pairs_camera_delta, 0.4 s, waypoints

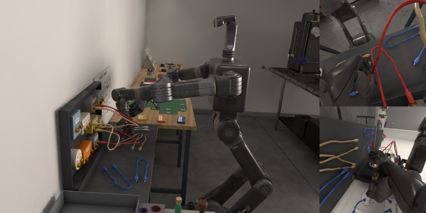R -183 52 1660, -84 54 2, 17 29 -94, 10, tips 18 29 106, 18 65 108, 6 43 74, -10 41 66, -21 39 59. L -200 158 1524, -44 90 -2, -88 -43 -21, 0, tips 18 -37 105, 19 -54 107, 6 -43 65, -10 -40 58, -21 -40 53. Base. Camera 1513, 4 -95 -29

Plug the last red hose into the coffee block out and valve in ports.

R: position x=+0 y=+0 z=+0 grip=+1 thumb thumb_x=+0 thumb_y=+0 thumb_z=+0 index index_x=+0 index_y=+0 index_z=+0 middle middle_x=+0 middle_y=+0 middle_z=+0 ring ring_x=+0 ring_y=+0 ring_z=+0 little little_x=+0 little_y=+0 little_z=-1 | L: position x=+0 y=-41 z=-3 rotation rx=+9.0 ry=-7.0 rz=-4.4 grip=+1 thumb thumb_x=+2 thumb_y=-14 thumb_z=-8 index index_x=+3 index_y=+14 index_z=-9 middle middle_x=+0 middle_y=-1 middle_z=-2 ring ring_x=+0 ring_y=-3 ring_z=-2 little little_x=+0 little_y=-2 little_z=-2
